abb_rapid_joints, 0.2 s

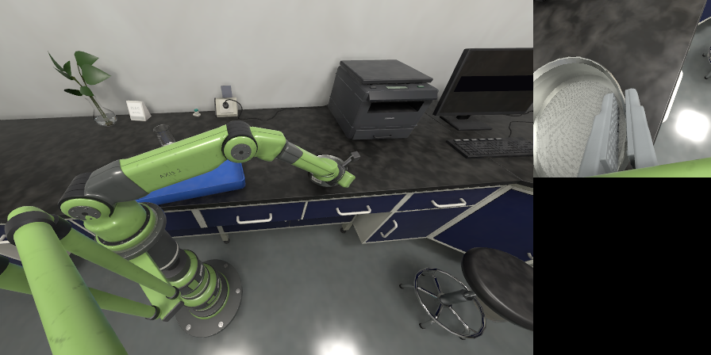R joints 36 71 55 -103 -24 -82, 627 -355 874, 75 -13 -64, -17 -99 0, 10. Camera 61 -429 1386, 52 43 -73, 64 -77 0
MoveAbsJ [35.8,70.7,55.5,-102.7,-23.8,-81.6], vmax, fine, tool0;
g_MoveTo 9.7;

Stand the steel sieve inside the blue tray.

MoveAbsJ [34.6,62.8,65.3,-97.8,-24.4,-87.3], vmax, fine, tool0;
g_MoveTo 0.4;
